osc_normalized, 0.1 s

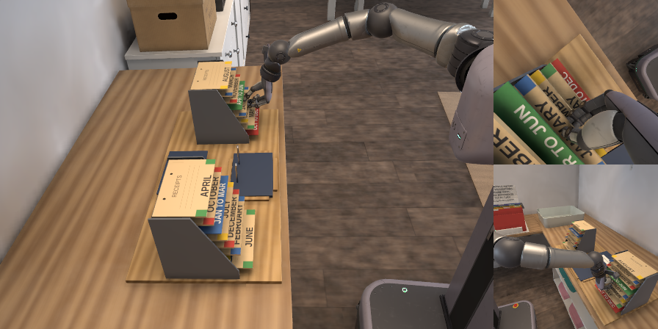R 637 -383 873, 88 9 -47, -46 -5 -88, 0, tips 13 34 104, 19 46 105, 5 46 105, -8 34 53. Base. Camera 433 758 1561, 15 -76 -64, -99 -14 -6

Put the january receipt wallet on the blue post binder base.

[-0.020, -0.006, 0.005, -0.009, -0.012, 0.000, 1.00, 0.000, 0.000, 0.000, 0.000, 0.000, 0.000, 0.000, 0.000, 0.000, 0.000, 0.000, 0.000, 0.000, 0.000, 0.000]
